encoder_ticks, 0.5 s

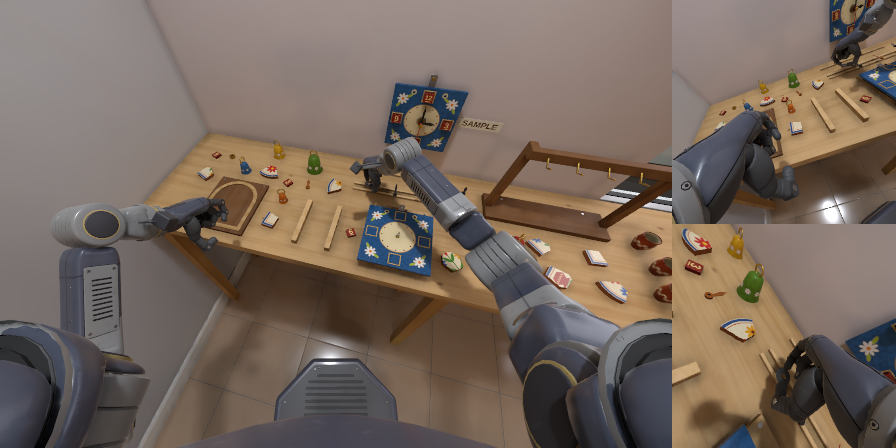R joints 18 55 -58 56 36 -56 13, 673 -110 898, 0 0 -100, 96 27 0, 11, tips 18 29 107, 18 64 108, 6 44 65, -10 41 58, -21 41 52. L joints 86 33 -64 113 61 -85 -1, 429 271 994, 0 -34 -94, -98 16 -6, 28, tips 16 -17 106, 16 -76 107, 6 -43 74, -10 -40 66, -22 -40 59. Torso joints 637. Base. Head 0 55. Camera 107 1 1487, 57 0 -82, 0 -100 0
2256,2676,1391,2691,2456,1406,2202,11,18,29,107,18,64,108,6,44,65,-10,41,58,-21,41,52,3024,2424,1316,3332,2737,1081,2035,28,16,-17,106,16,-76,107,6,-43,74,-10,-40,66,-22,-40,59,637,0,0,2048,2046,2673

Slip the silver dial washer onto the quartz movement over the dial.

2486,2536,1321,3051,2388,1250,2224,0,17,32,105,18,59,106,7,44,65,-10,41,58,-21,40,53,3021,2427,1317,3331,2737,1082,2037,28,16,-16,106,16,-76,107,6,-43,74,-10,-40,65,-22,-40,59,636,0,0,2048,2046,2673
